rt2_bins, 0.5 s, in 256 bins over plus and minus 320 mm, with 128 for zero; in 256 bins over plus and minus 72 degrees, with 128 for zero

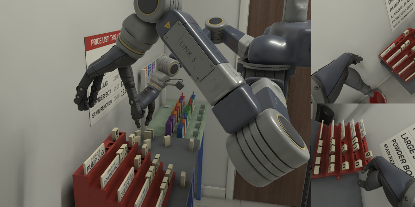R 509 -18 196, 12 -7 -99, 46 89 -1, 11, tips 15 28 125, 15 65 125, 6 44 74, -10 41 66, -22 39 60. L 373 419 411, 0 -1 -100, -100 0 0, 96, tips 15 12 123, 21 -106 124, 4 -106 125, -13 -107 122, -28 -104 102. Base. Camera 44 960 610, 37 -88 -30, -92 -39 0

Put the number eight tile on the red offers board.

0 128 96 128 130 133 177 227 128 128 128 128 128 128 128 128 128 128 128 128 128 128 128 128 128 128 128 128 128 0 128 128 128 128 128 128 128 128 128 128 128 128 128 128 128 128 128 128
